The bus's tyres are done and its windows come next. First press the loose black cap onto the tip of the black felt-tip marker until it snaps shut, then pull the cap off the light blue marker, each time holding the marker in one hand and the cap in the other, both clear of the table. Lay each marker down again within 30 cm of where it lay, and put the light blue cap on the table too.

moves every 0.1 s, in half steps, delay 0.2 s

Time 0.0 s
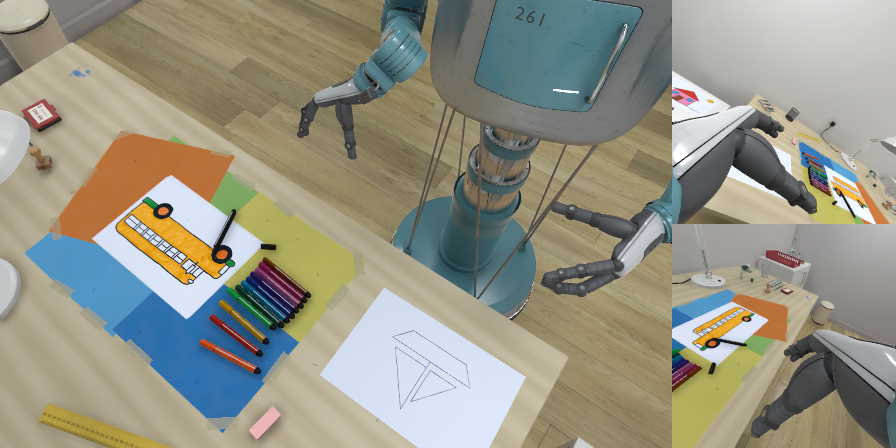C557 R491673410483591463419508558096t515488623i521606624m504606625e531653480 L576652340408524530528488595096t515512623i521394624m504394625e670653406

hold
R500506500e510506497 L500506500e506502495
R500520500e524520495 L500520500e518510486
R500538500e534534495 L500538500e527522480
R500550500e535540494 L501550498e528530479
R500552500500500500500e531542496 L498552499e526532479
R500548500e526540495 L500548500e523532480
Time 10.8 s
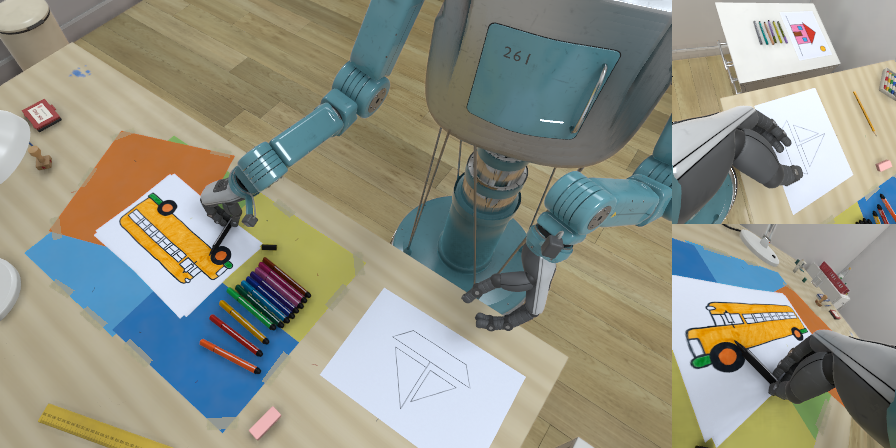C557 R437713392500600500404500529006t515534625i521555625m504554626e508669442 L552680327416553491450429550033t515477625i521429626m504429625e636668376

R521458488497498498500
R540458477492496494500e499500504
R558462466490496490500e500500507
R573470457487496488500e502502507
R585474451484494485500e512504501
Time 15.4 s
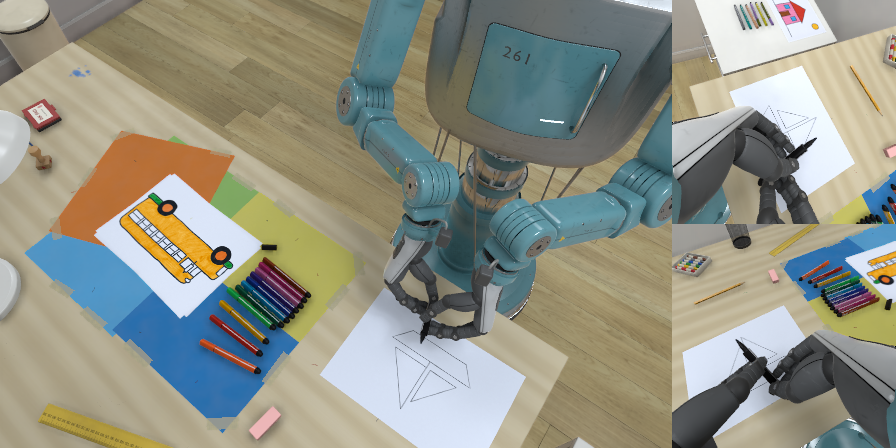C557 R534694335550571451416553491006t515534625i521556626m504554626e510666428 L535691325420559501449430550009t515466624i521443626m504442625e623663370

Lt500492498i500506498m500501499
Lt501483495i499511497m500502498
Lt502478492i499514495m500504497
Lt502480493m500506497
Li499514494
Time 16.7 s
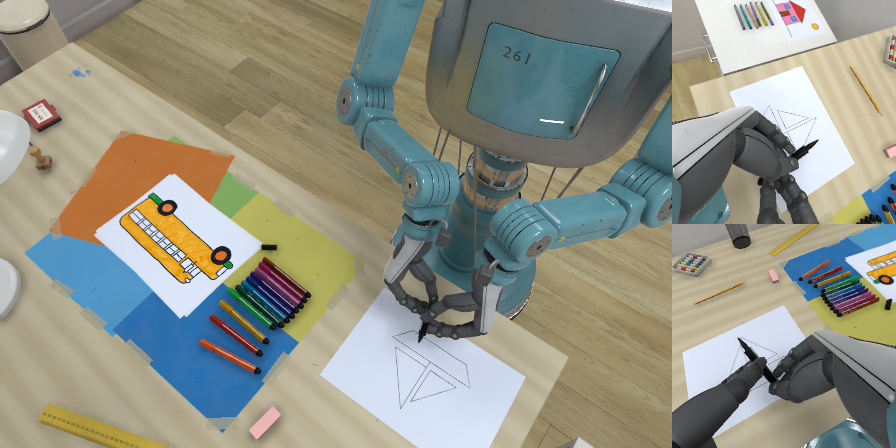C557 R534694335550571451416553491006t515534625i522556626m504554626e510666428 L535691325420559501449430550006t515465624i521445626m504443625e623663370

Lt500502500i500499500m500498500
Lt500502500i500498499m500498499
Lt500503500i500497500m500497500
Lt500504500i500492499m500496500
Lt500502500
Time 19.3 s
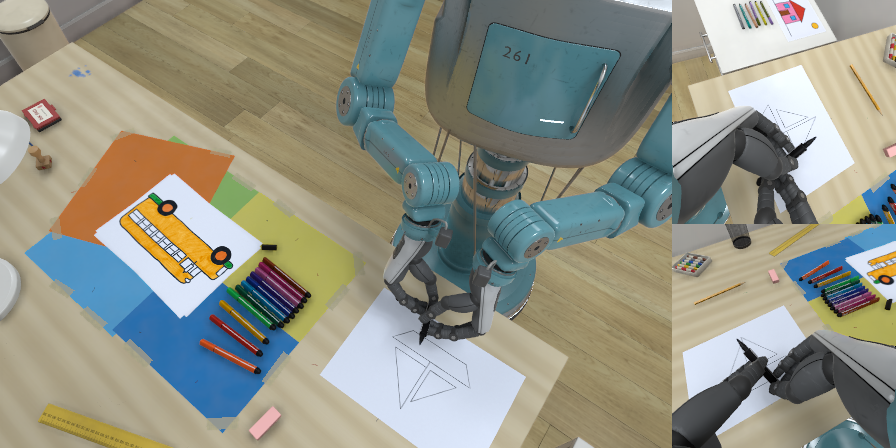C557 R534694335550571451416553491006t515534625i521556626m504554626e510666428 L534691325420559501449430550006t515464624i522444625m504443625e623662370

Rt500498500i500502500m500503500
Rt500497500i500503500m500503500
Rt500493499i500508499m500510499
Rt500493499i500509499m500511499
Rt500496499
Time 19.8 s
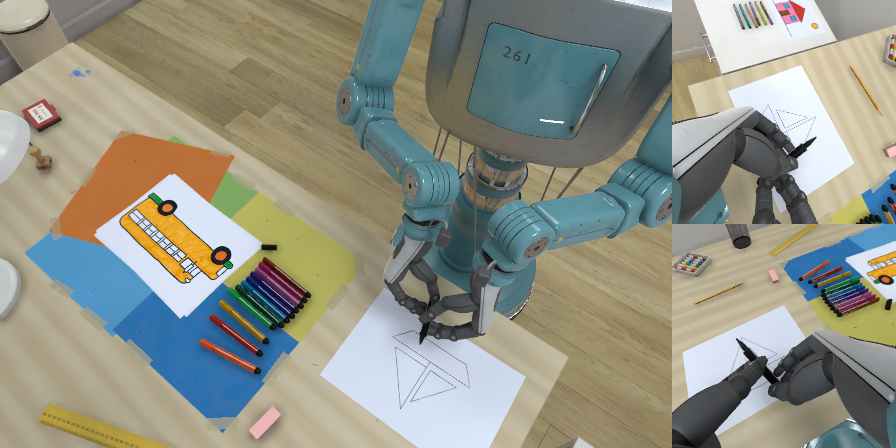C557 R534695335550571451416553491013t515531625i521559626m504558626e510666428 L534691325420559501449430550006t515464624i522444625m504443625e623662370

hold
hold
hold
R496492505t500502500m501499499
R489478512t500507499i500497499m501497499
R478468519500498500500t500501500i500501500m500499500
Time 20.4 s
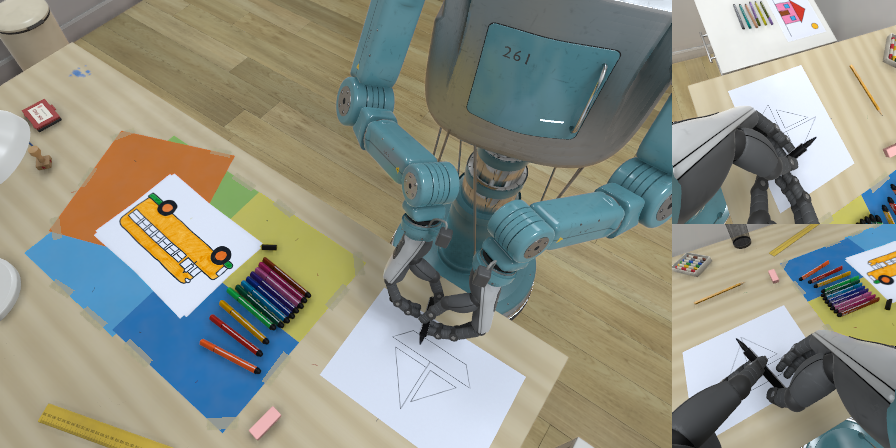C557 R534694335550571451416553491027t515526624i521568625m504568625e509666428 L534691325420559501449430550006t515464624i522444625m504443625e623662370

R469466524501492506500t500505499i500497500m500498500
R461472526500484510500t500498501i500501501m500500501
R458480523500476513500t500501500m500499500
R456488522501472516500t500497501i500500501m500501500
R453494522500468517500e441476525
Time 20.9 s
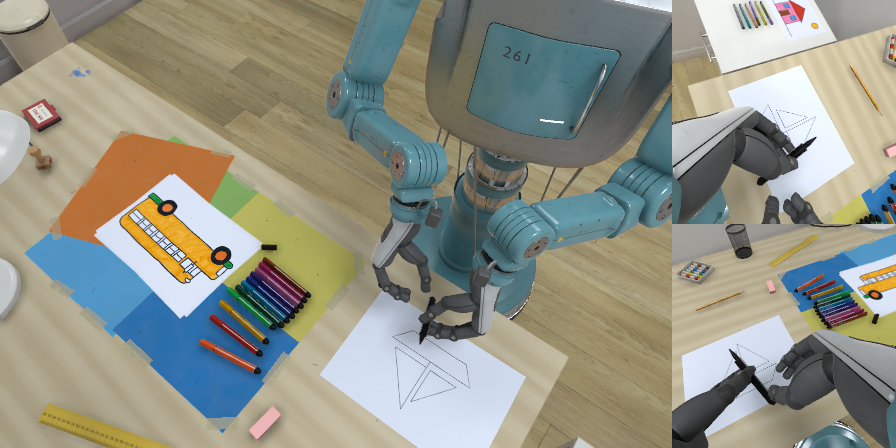C557 R526687340550574455414549484022t515530624i521566625m504566625e501664432 L534691325420559501449430550006t515464624i522444625m504443625e623662370

R452498524501468518500i500499500 L500494500499504502500
R450498523501468518500 L497484500493510502500t503480492i499512495
R452500521498468519500 L496478499486516505500e519494482
R450502523498468519500 L497478498482522504500e531490468
R452506524501468518500 L497482498479528504500e535490466
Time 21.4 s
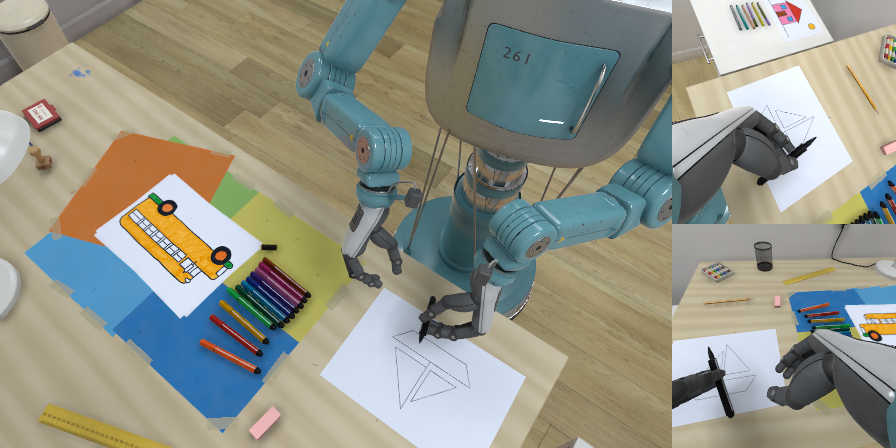C557 R514686347548582469415535460024t515528624i521566626m504567625e487657439 L534689325419558503452431554006t515464624i522444625m504443625e625662368

R452506521501468518500 L497486498478530506500
R452506521500468517500 L497486498478530506500
R453506522500468517500 L498484499478530506500
R453508522501468518500 L498484499477530508500
R452510521500468520500 L497486498477530508500
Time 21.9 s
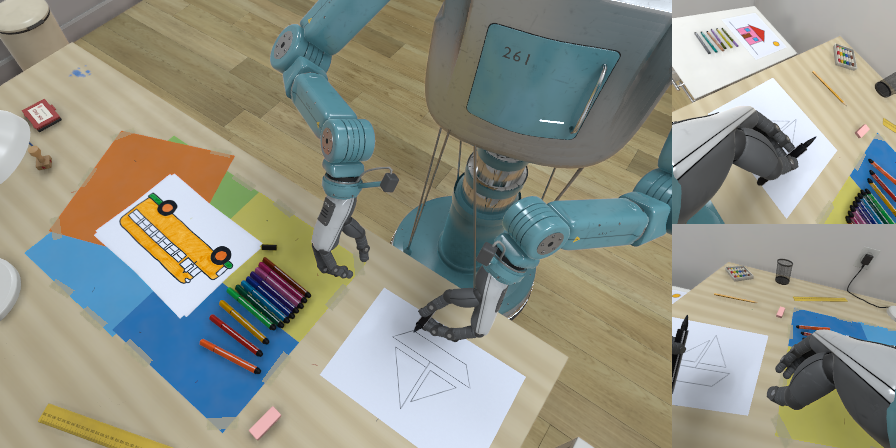C557 R501688353541589482426521436024t515528624i521566626m504567625e476649448 L533685325418556512471442576006t515464624i522444625m504443625e633660362

R452510521500468520500 L497488498478530506500
R453512522500468517500 L497486498478530506500
R454512521500468517500 L497484498478530506500
R454512521501468518500 L497484498478530506500
R454514521501468518500 L497486498478528506500
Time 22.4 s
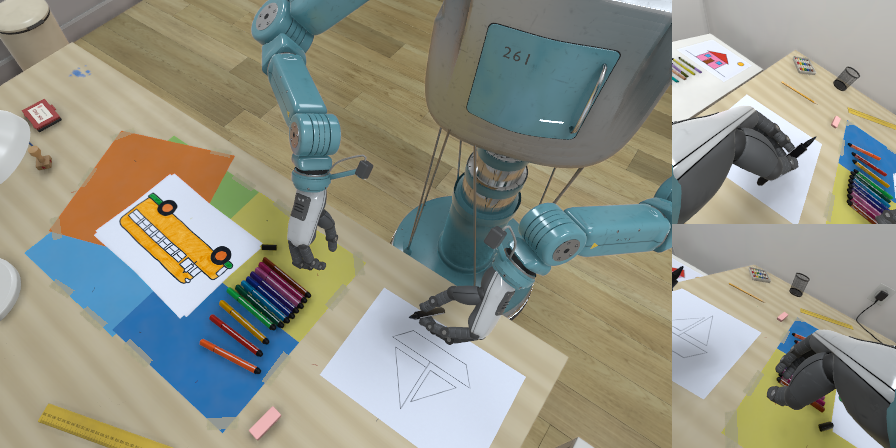C557 R488691359529595492445510417024t515528624i521566626m504567625e469640455 L532681325420555523497459591006t515464624i522444625m504443625e639658358

R454516521498468519500 L497486498477528508500
R454516521498468519500 L497484498478530506500
R456518522501468518500 L497484498478530506500
R457520520501470518500 L496484499478530506500
R458522519500470517500 L496486499478530506500
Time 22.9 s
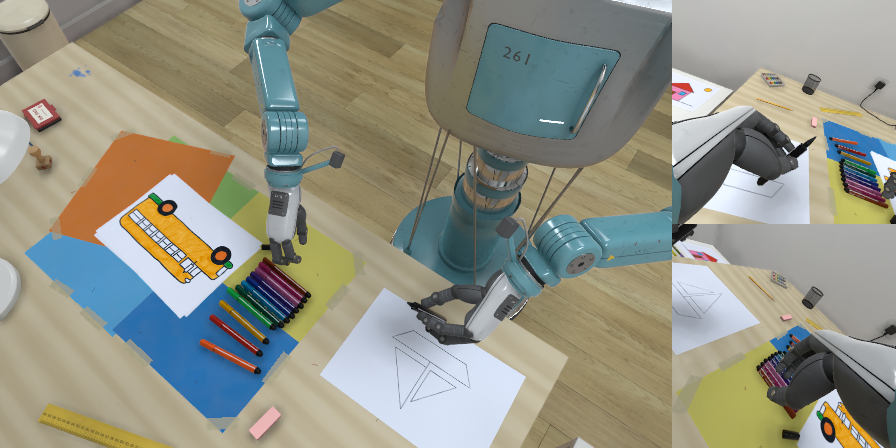C557 R475695365513599498471502404024t515528624i521566626m504567625e465632460 L531677325424557532524479595006t515464624i522444625m504443625e644654352

R465524516499474514500 L496484499478530506500
R472528514500482510500 L497486498476530505500
R483524510501490506500 L497486498478530506500
R492512504500496503500 L496484499478530506500
R499504502 L496484499477530508500
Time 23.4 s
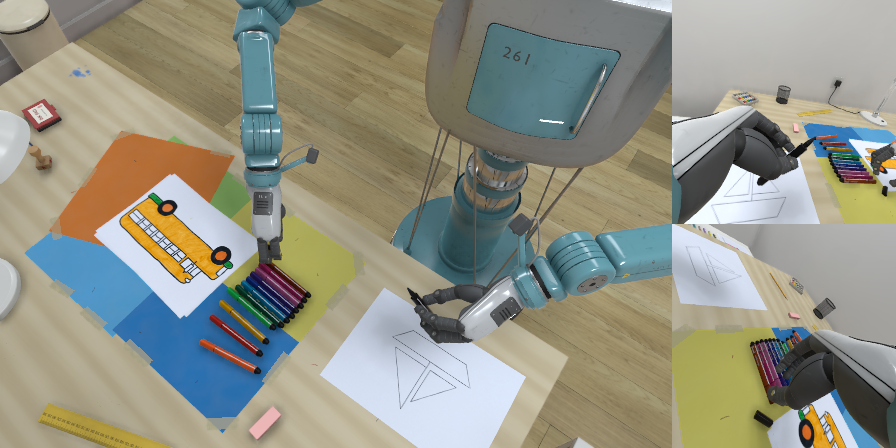C557 R465701369501600500492500400024t515528624i521566626m504567625e464630461 L531673325432561540550500586006t515464624i522444625m504443625e646646345

L496484499477530508500
L496484499478530506500
L497484498476528505500
L497486498476528505500
L496484499478530506500
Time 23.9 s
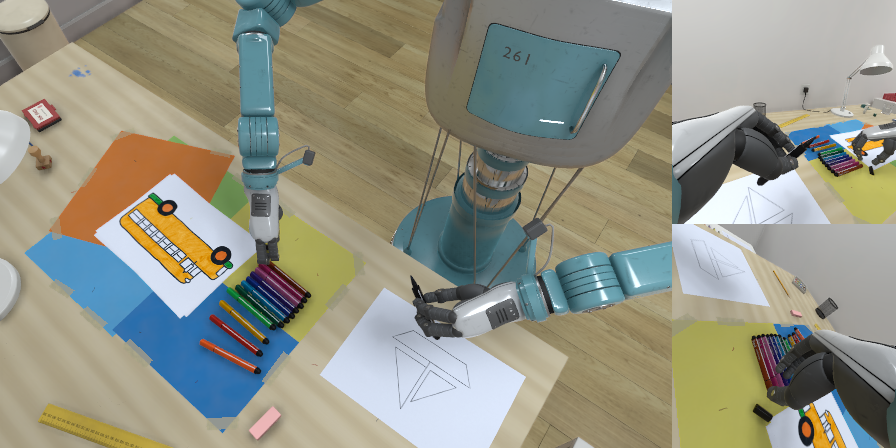C557 R465702369500600500493500400024t515528624i521566626m504567625e464630461 L530669325439566544571520568006t515464624i522444625m504443625e645635337

L494484501478532506500
L495484504478532506500
L496484502476530505500
L496484502475530506500
L496484502477530508500
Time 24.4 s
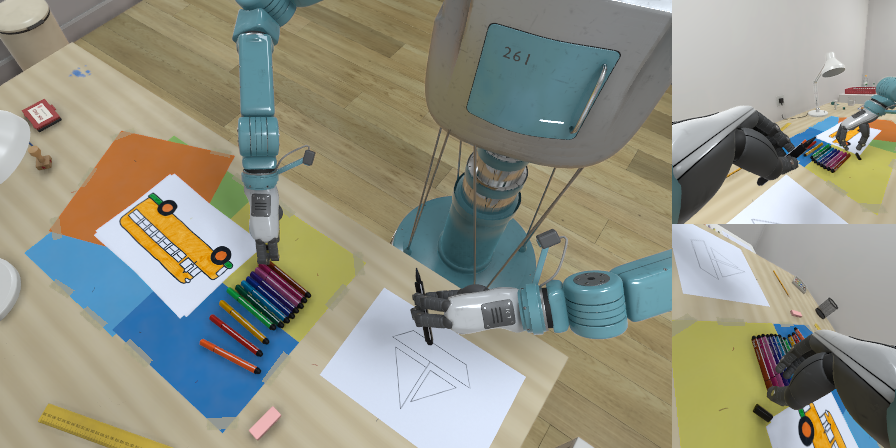C557 R465702369500600500493500400024t515528624i521566626m504567625e464630461 L529666325448573545584535541006t515464624i522444625m504443625e640637338

L497484500478530506500e472488497
L496484499478530506500e470482493
L494484501476530505500e468484496
L494484501476528505500e467484498
L494480501478528506500e468480496
